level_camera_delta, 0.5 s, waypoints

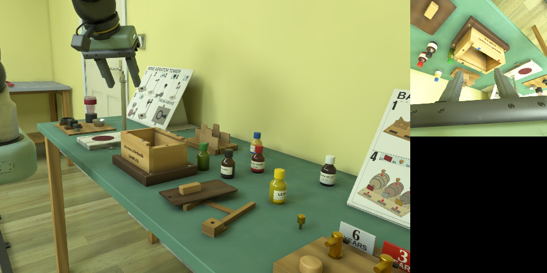R -182 64 746, 15 85 51, -98 7 17, 52. Camera 332, 1 24 97, 100 -3 0

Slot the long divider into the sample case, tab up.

R538516587475439500500
